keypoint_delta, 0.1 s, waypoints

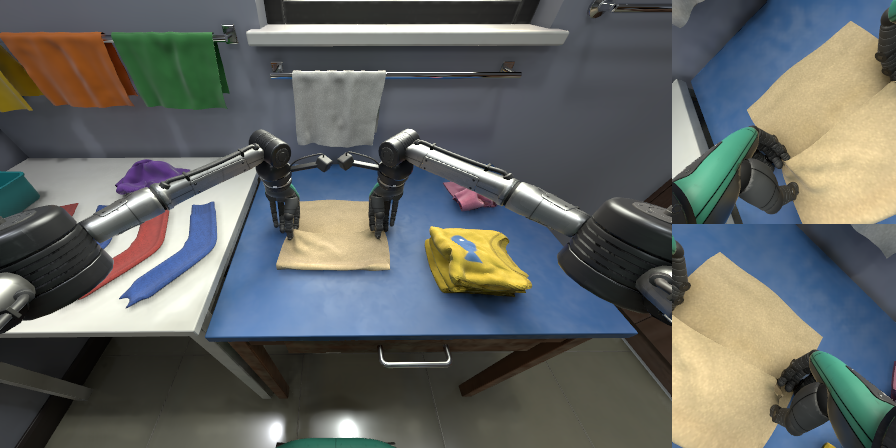R 103 444 415, -1 87 -50, -1 50 87, 27, tips 15 26 124, 21 68 125, 4 67 125, -13 67 122, -28 69 109. L -111 444 410, -1 87 -50, 1 -50 -87, 28, tips 15 -24 124, 21 -68 125, 4 -66 125, -12 -66 121, -28 -69 109. Base. Head 0 33. Camera 1219, 0 71 70, 100 0 0

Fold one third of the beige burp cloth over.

R500500501500502504500498496t500501500i500500500m500500500r500500500l500500500 L500499502500502504500497496t500497500i500501500m501498500r500499500l500500500 B500500500 E499500
